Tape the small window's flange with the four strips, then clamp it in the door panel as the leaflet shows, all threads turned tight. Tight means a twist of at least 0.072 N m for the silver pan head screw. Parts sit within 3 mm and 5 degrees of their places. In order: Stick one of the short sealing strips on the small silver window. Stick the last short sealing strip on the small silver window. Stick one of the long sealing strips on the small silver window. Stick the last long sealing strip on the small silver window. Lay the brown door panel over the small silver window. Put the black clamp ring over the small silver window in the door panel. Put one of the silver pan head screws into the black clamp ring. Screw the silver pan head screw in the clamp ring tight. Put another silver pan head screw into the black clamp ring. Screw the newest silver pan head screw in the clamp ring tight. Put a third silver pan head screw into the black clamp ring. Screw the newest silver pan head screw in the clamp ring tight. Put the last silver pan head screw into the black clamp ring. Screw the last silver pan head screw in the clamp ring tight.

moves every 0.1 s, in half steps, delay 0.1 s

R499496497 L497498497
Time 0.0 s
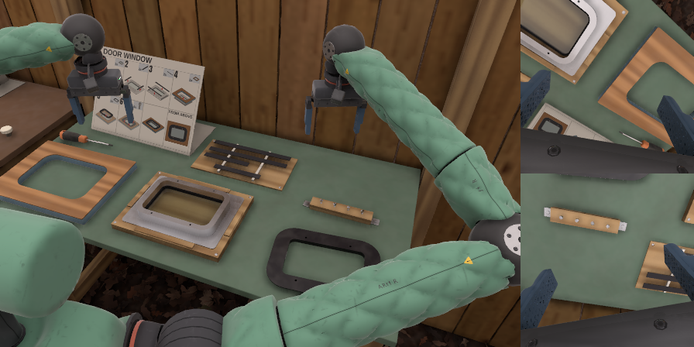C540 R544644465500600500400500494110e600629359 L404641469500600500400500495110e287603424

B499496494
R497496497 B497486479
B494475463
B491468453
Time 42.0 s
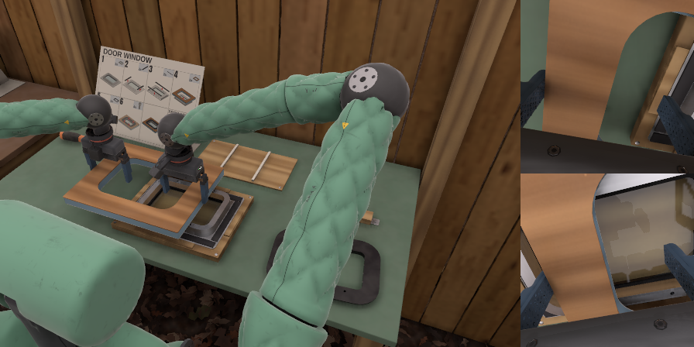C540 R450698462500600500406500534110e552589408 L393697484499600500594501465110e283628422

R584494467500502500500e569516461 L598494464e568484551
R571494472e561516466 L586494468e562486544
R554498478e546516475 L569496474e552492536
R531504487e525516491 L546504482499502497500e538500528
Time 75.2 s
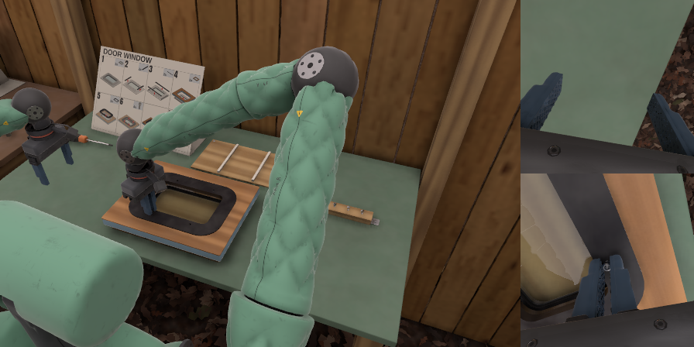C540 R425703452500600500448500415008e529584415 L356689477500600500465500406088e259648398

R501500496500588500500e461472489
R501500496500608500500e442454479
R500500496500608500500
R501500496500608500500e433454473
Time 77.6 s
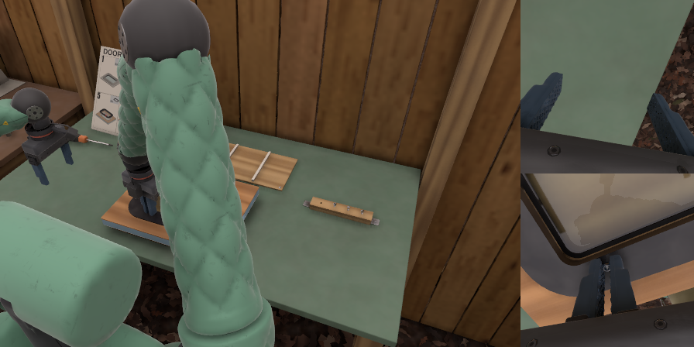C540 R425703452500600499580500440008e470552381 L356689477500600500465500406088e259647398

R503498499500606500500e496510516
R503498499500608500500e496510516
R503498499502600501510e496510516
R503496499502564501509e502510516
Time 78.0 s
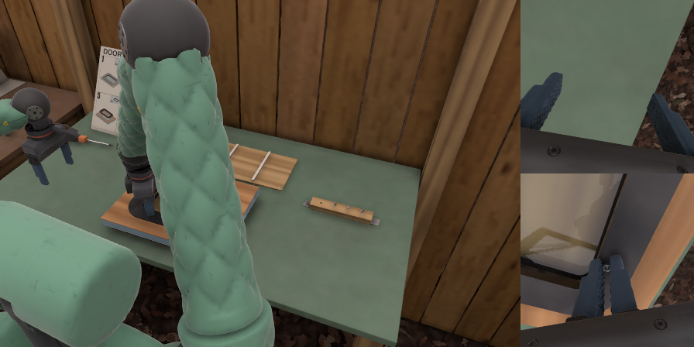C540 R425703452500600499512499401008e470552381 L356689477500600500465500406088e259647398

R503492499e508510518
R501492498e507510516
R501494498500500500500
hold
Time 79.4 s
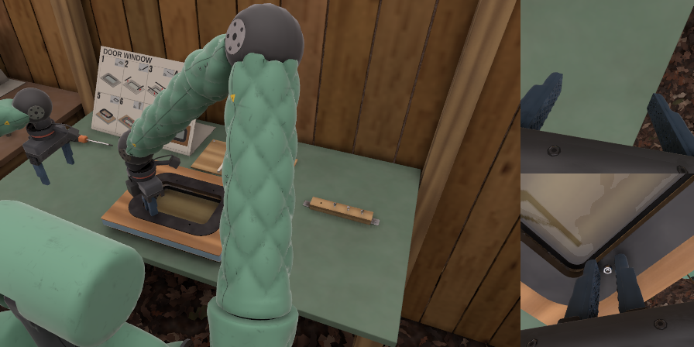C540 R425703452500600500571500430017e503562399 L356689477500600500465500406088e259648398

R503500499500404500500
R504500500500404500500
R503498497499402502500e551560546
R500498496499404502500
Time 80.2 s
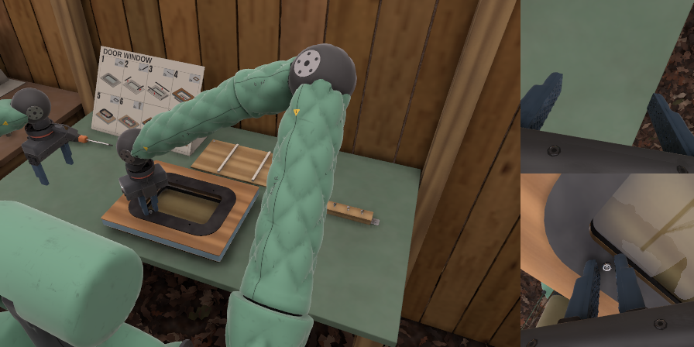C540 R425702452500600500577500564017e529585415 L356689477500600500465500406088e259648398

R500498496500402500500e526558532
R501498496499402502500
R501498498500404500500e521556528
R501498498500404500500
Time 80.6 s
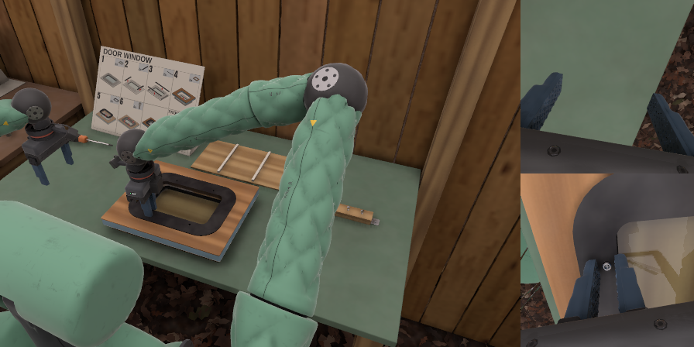C540 R425702452500600500512500599017e536596421 L356689477500600500465500406088e259648398

R501498498500404500500e514550525
R503498497500402500500
R501498496500402500500e513550522
R501498498500402500500
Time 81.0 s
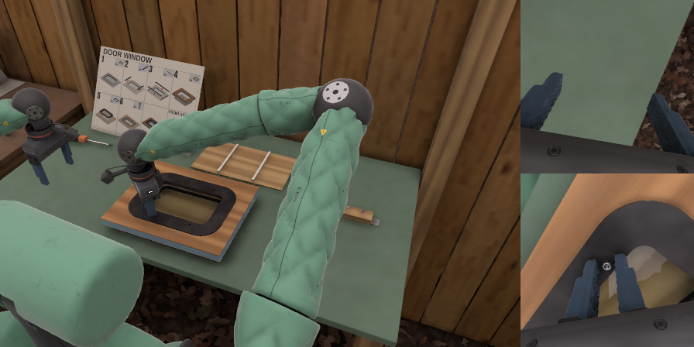C540 R425703452500600500442500582017e541605425 L356689477500600500465500406088e259648398

R501498498500404500500e507546520
R501498496498404499500
R501496498500404500500e506544517
R501498498500402500500
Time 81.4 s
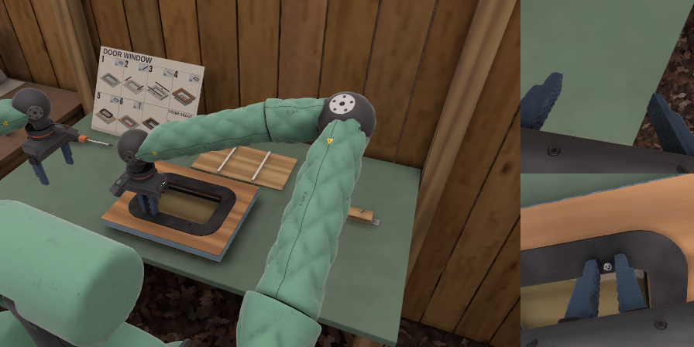C540 R425702452500600500402500522017e544614428 L356689477500600500465500406088e259648398

R501498496500410500500e503538514
R501498496500442500500
hold
R503498499500498500500
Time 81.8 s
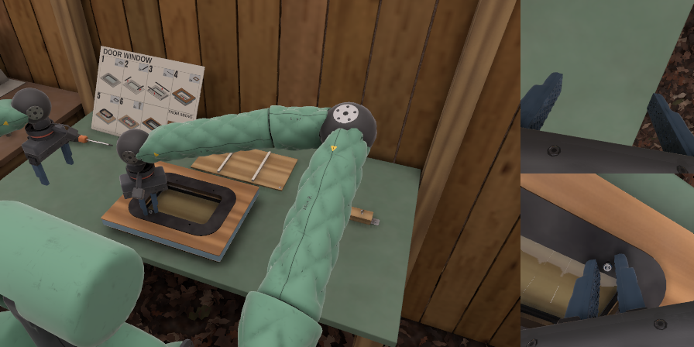C540 R425703452500600500408500462017e546620429 L356689477500600500465500406088e259648398

R503498499500500500483
hold
hold
hold
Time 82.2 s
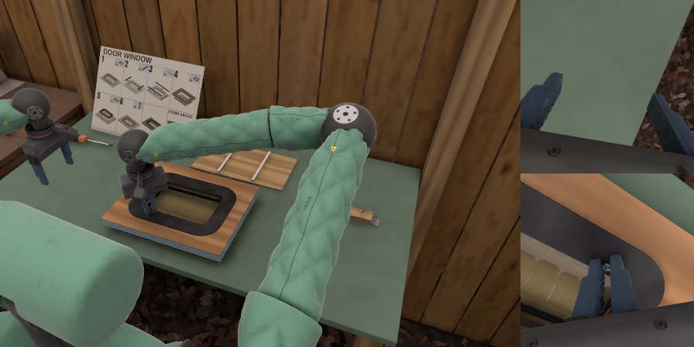C540 R425703452500600500408500461008e546620429 L356689477500600500465500406088e259648398

hold
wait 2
R501496498500540500500
R501496498500580500500e486480499
R501496498500594500500
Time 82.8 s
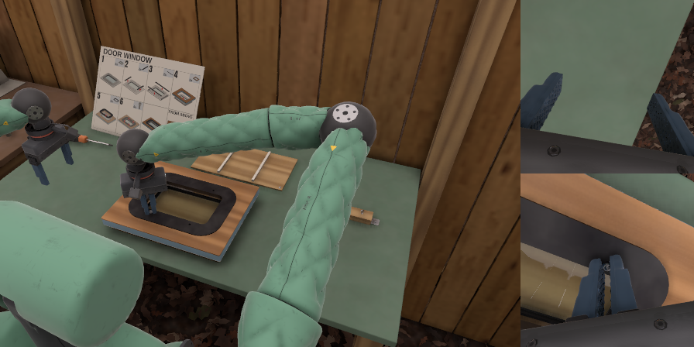C540 R425703452500600500402500481008e546620429 L356689477500600500465500406088e259648398

R501496498502592501500e485472494
R503496499502594501500
R503496499500594500500e481470493
R503496499500596500500
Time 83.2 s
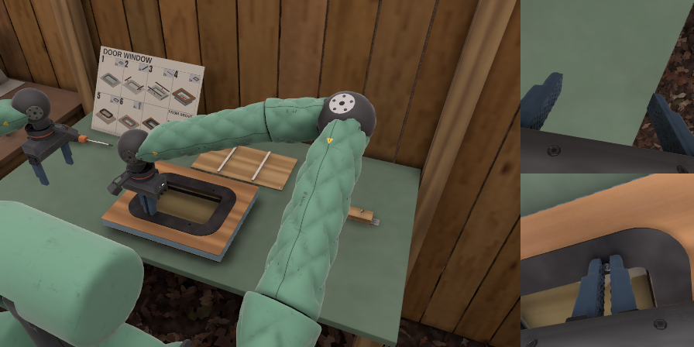C540 R425703452500600500413500549008e544612427 L356689477500600500465500406088e259648398

R501496498501594498500e477466493
R503496499501594498500
R501496498502594501500e474464490
R503496499502594501500
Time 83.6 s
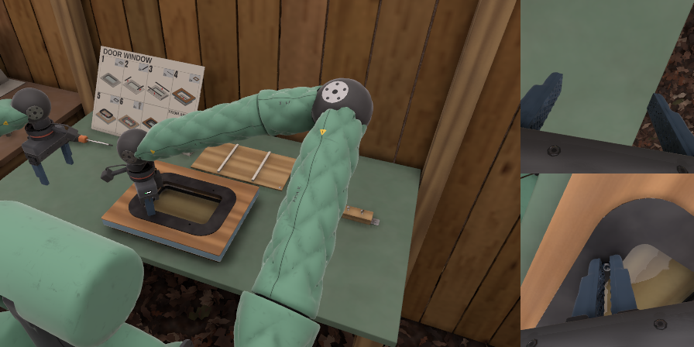C540 R425703452500600499466501594008e540604424 L356689477500600500465500406088e259648398

R503496499501594498500e470462488
R503496499501594498500
R503496499500596500500e465460486
R503496499502594501500
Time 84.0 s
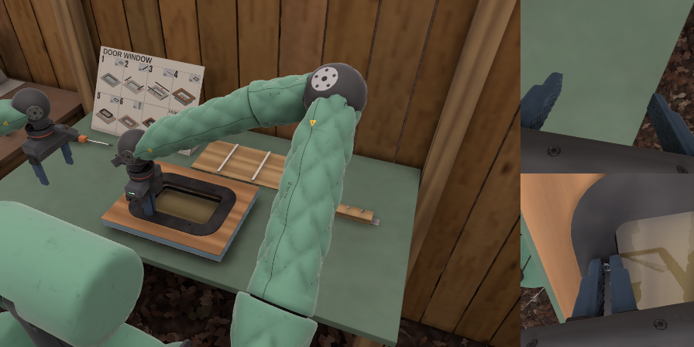C540 R425703452500600499537501593008e535594420 L356689477500600500465500406088e259648398

R503496499503592499500
R503496499501594498500e455458482
R503496499501592498500
R503496499501592498500
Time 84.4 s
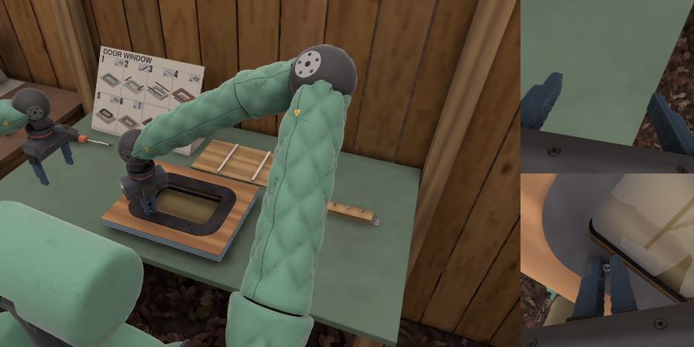C540 R425703452500600499589501546008e528583415 L356689477500600500465500406088e259648398

R503496499500594500500e442456477
R503496499502592501500
R503496499503594499500
R503496499501594498500
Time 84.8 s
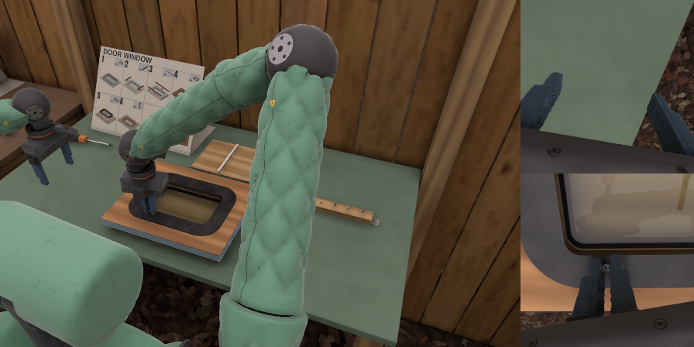C540 R425703452499600500597501477008e517572408 L356689477500600500465500406088e259648398

R501496498501592498500
R501496498501592498500
R501496498500594500500
R503496499500596500500
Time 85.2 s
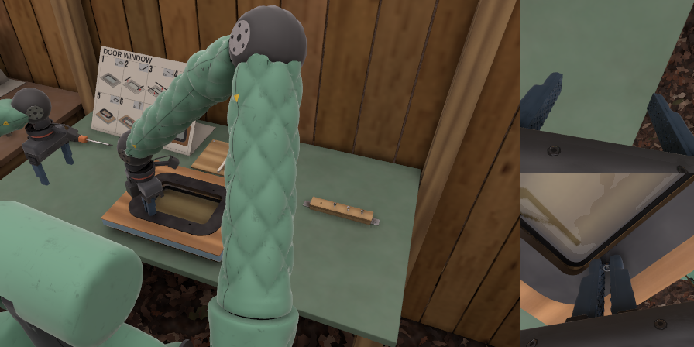C540 R425703452500600500559500419008e503562399 L356689477500600500465500406088e259648398

R503496499501588498510
R503496499501554498509
R503496499502518501500
hold
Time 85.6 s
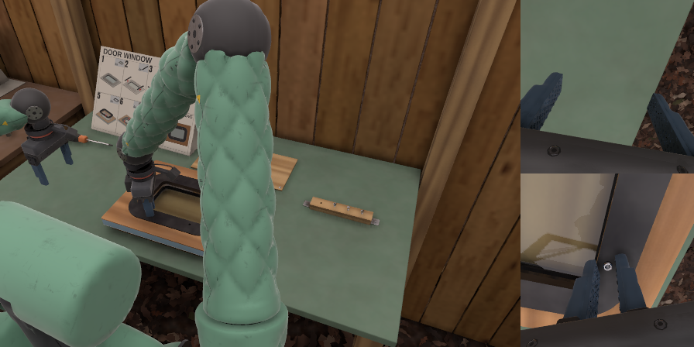C540 R425703452500600500511500401018e490556392 L356689477500600500465500406088e259648398

hold
hold
hold
hold
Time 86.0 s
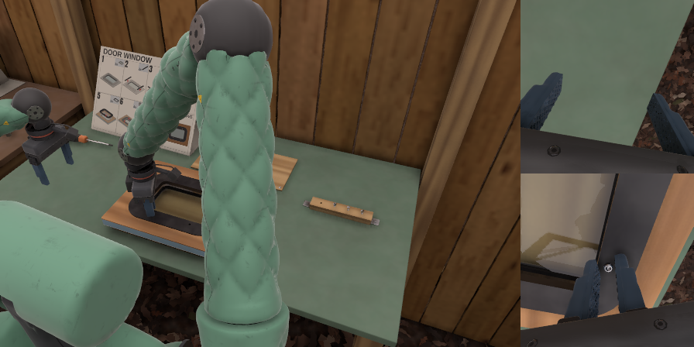C540 R425703452500600500511500401017e490556391 L356689477500600500465500406088e259648398

hold
hold
R501496498500458500500
R501496498501416498500
R503498499500402500500
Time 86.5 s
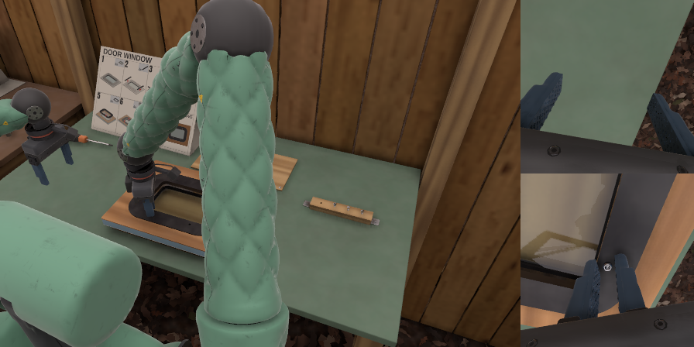C540 R425703452500600500524500403017e493557393 L356689477500600500465500406088e259647398

R503498499500402500500
R501498496500402500500
R500496496500400500500
R501498498500400500500
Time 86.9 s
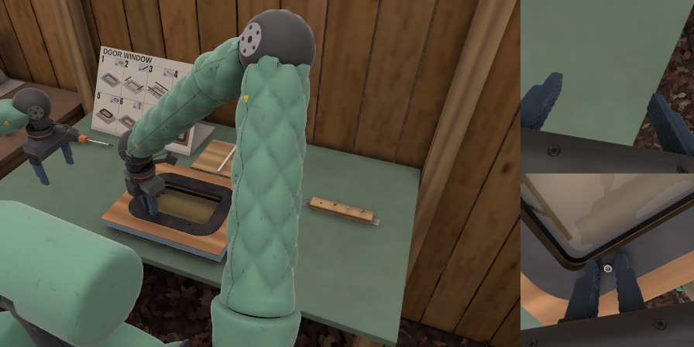C540 R425703452500600500583500445017e509566402 L356689477500600500465500406088e259648398

R501498498500404500500
R501498496500402500500e549562545
R501498496500400500500
R501498496500402500500
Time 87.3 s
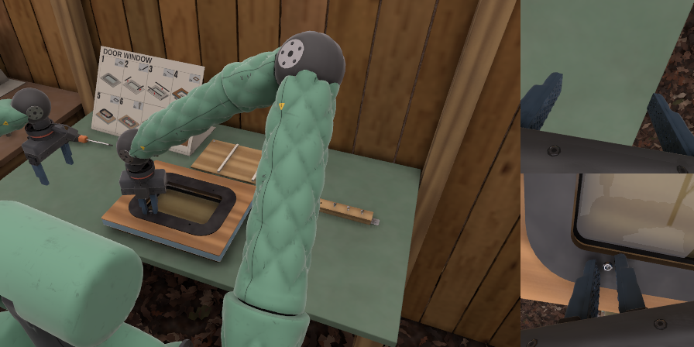C540 R425703452500600500598500517017e522577411 L356689477500600500465500406088e259648398

R503498499500404500500e536562538
R501498498500404500500
R501498498500402500500e527560535
R501498496500402500500
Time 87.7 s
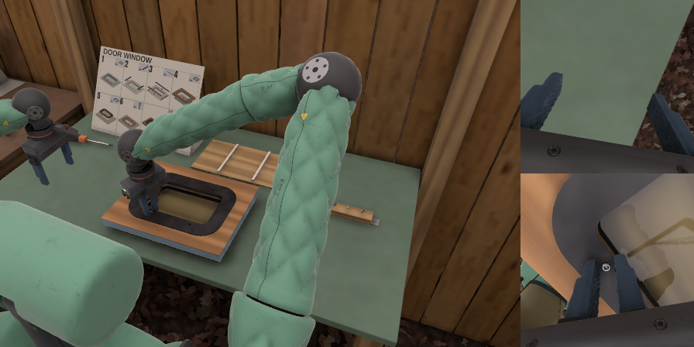C540 R425703452500600500560500580017e532589418 L356689477500600500465500406088e259648398

R501498496500400500500e525558529
R501498498498400499500
R501498498498402499500e517554526
R501498496499400502500
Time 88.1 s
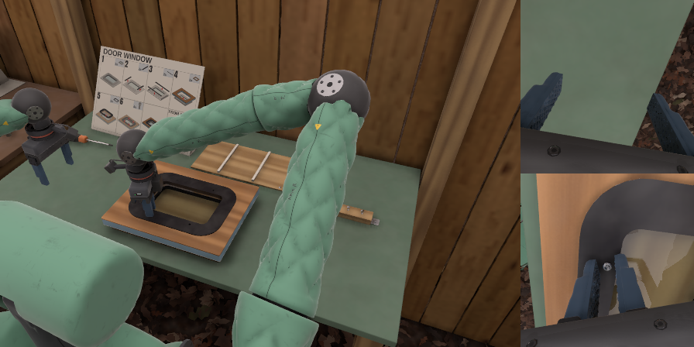C540 R425703452501600500490500599017e538600423 L356689477500600500465500406088e259648398

R501498496499402502500e513550522
R503498499500402500500
R501496498500400500500e507546520
R501498496500400500500
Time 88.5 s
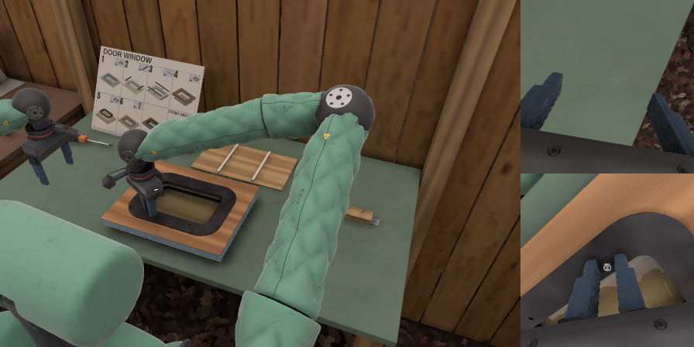C540 R425703452500600500425500566017e543609426 L356689477500600500465500406088e259648398

R501498498500402500500e506544517
R501498498500402500500
R501496498500400500500e504542517
R503498497500400500500
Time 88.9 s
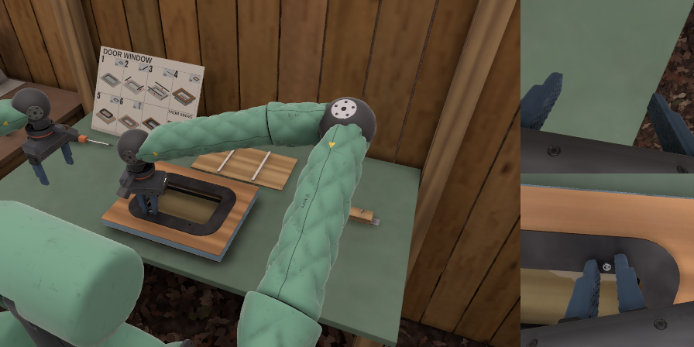C540 R425703452500600500400500496017e545617429 L356689477500600500465500406088e259648398

R501498496500408500500e501538513
R501500496500442500500
R501498498500480500500
hold
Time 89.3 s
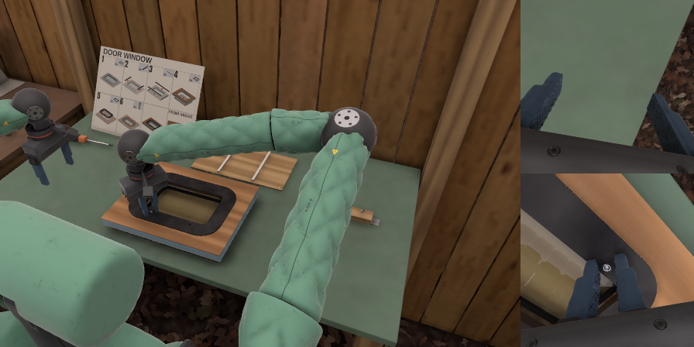C540 R425703452500600500421500438017e547624430 L356689477500600500465500406088e259648398

R501496498500500500483
hold
hold
hold
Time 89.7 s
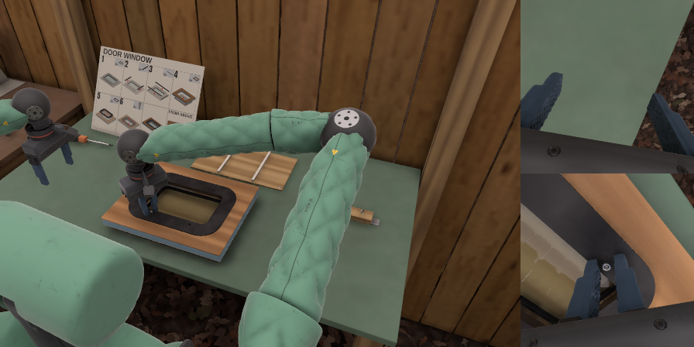C540 R425703452500600500422500437008e547624430 L356689477500600500465500406088e259648398

hold
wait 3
R503498497500542500500
R503498497500584500500e488480497
R501498496500600500500
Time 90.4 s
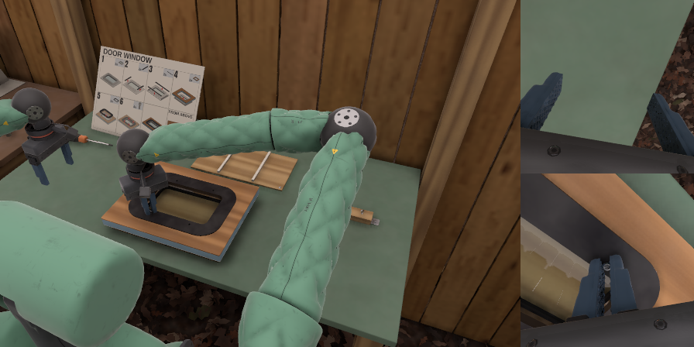C540 R425703452500600500410500456008e547623430 L356689477500600500465500406088e259648398

R501498498500598500500e484472496
R501498498500600500500
R501498498501598498500
R501498498501598498500e481468494
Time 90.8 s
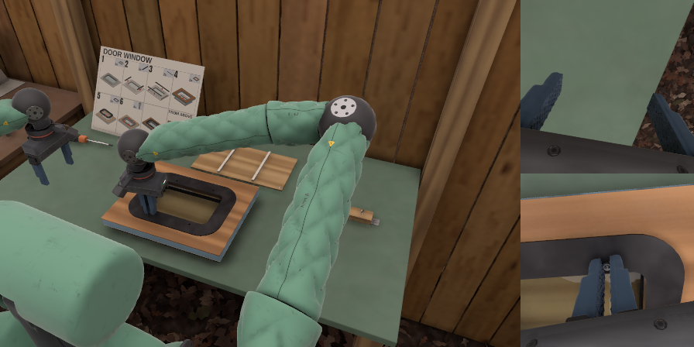C540 R425703452500600499405500530008e545615428 L356689477500600500465500406088e259648398

R501498498502598501500
R501498498502598501500e480468492
R503498499502598501500
R501498498502598501500e476464490
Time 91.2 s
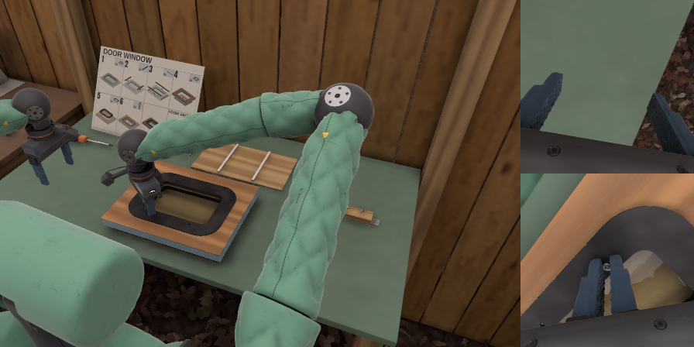C540 R425703452500600500450500587008e541607425 L356689477500600500465500406088e259648398

R501498498500600500500
R501498498500598500500e470462488
R503498499502596501500
R503498499503598499500
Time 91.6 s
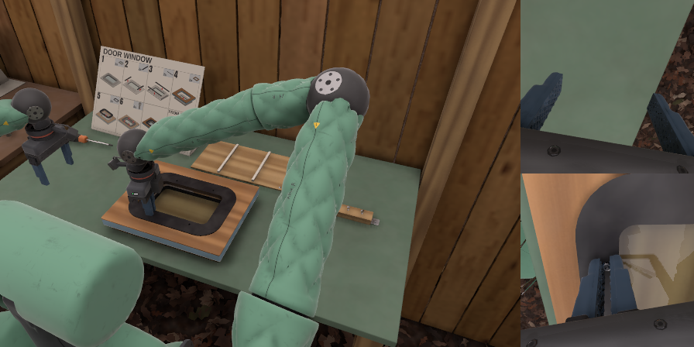C540 R425703452500600499524501597008e537597421 L356689477500600500465500406088e259648398

R503498499501598498500e459458484
R503496499500598500500
R503496499500600500500
R503496499501598498500e447454481
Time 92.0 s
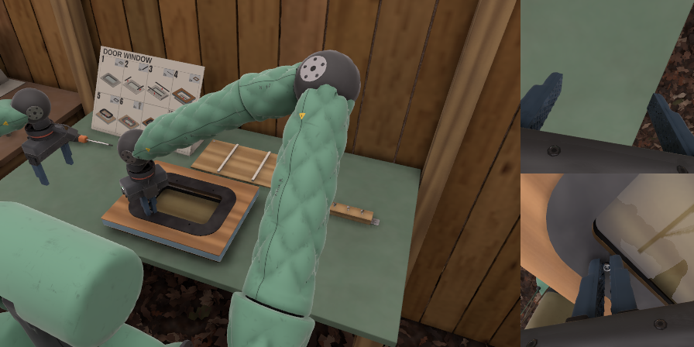C540 R425703452500600499584501555008e530586416 L356689477500600500465500406088e259648398

R503496499501598498500
R503496499503598499500
R503496499503596499500e436456472
R503496499501598498500
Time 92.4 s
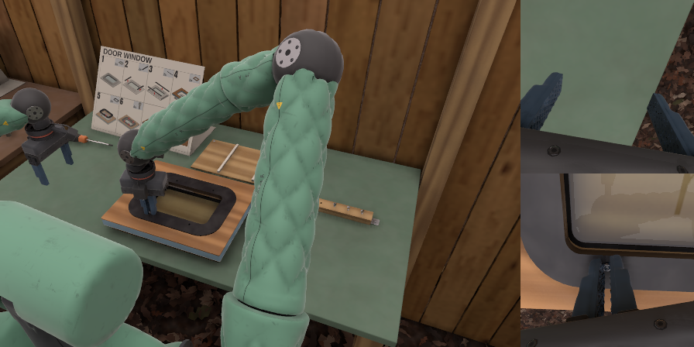C540 R425703452499600500599500483008e520575410 L356689477500600500465500406088e259648398

R503496499501598498500
R503496499501598498500
R503496499500600500500
R503496499500596500500
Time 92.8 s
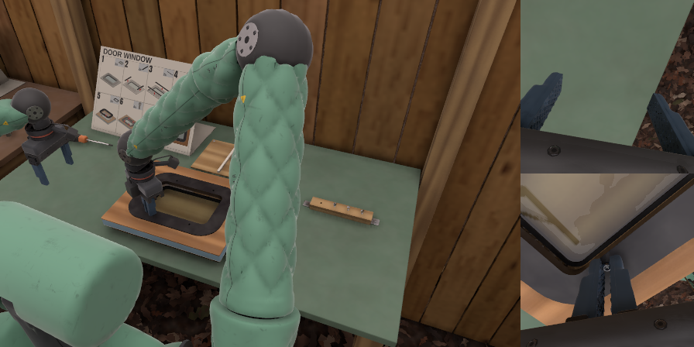C540 R425703452500600499560500420008e506564401 L356689477500600500465500406088e259648398

R503496499501590498510
R503496499501558498509
hold
R503496499
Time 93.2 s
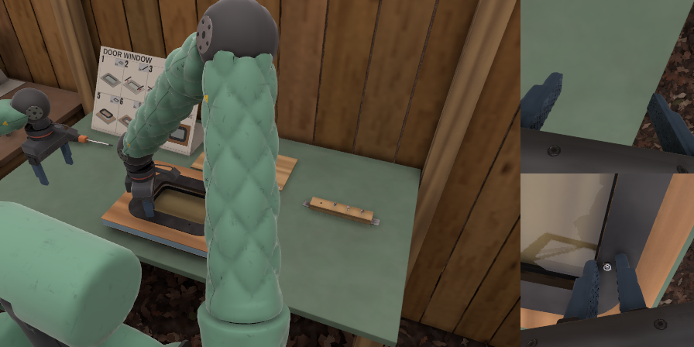C540 R425703452500600499511499401018e493558393 L356689477500600500465500406088e259648398

hold
hold
hold
hold
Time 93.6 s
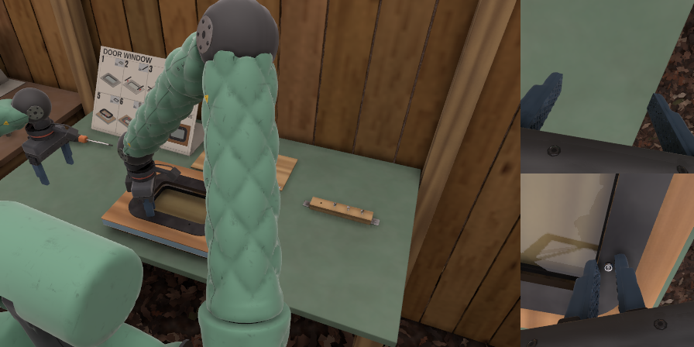C540 R425703452500600499512499401017e493557393 L356689477500600500465500406088e259648398

hold
hold
hold
R503496499502460501500
R503496497502418501500
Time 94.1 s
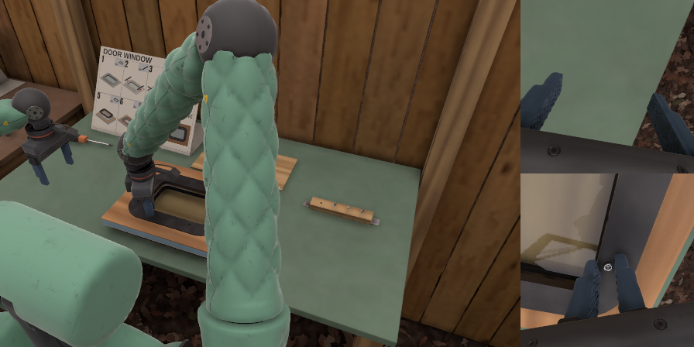C540 R425703452500600500516500401017e492557393 L356689477500600500465500406088e259648398

R503498497500400500500
R503498499500402500500
R501498498500400500500
R499498497500402500500
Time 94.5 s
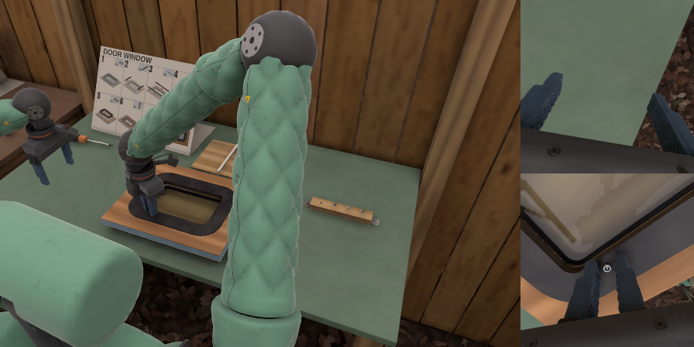C540 R425703452500600500578500438017e508565401 L356689477500600500465500406088e259648398

R499498497500402500500
R501498496500402500500e548560547
R503498497500402500500
R503498497500400500500
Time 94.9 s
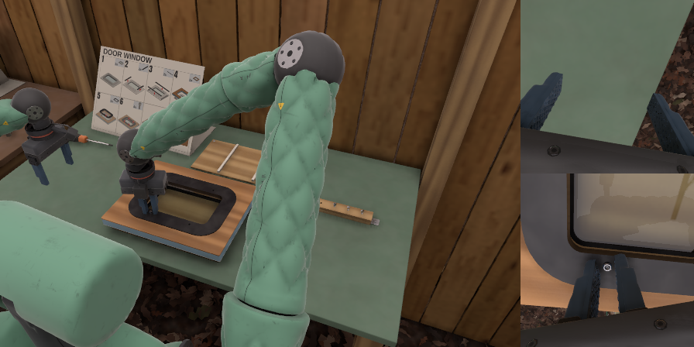C540 R425703452500600500600500508017e521576410 L356689477500600500465500406088e259648398

R501500498500400500500e539564542
R501498498500400500500
R501498498500400500500e530560533
R501498496500402500500
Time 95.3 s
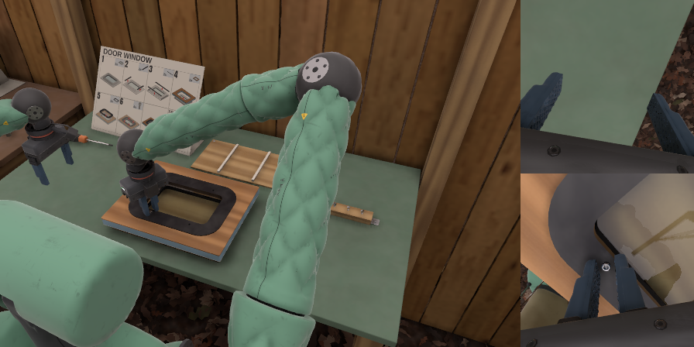C540 R425703452500600500566500575017e531588417 L356689477500600500465500406088e259648398

R501498496500402500500e525558529
R501498498500402500500
R501498498500400500500e519556529
R501498498499402502500
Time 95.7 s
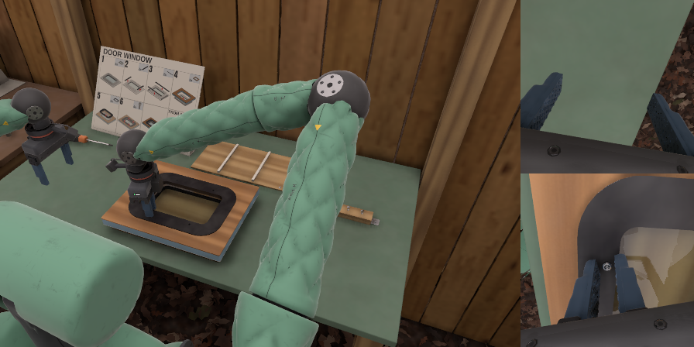C540 R425703452500600501497499600017e538599422 L356689477500600500465500406088e259648398

R501498496498400499500e516552524
R501498496498400499500
R501496498500402500500e510546519
R503498499500402500500
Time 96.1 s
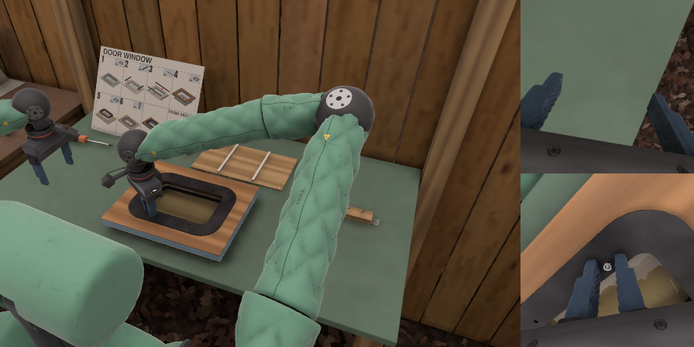C540 R425703452500600500429500571017e542609426 L356689477500600500465500406088e259648398

R501498496500400500500e508546518
R501498498500402500500
R501498498500402500500e504540517
R501498498500400500500
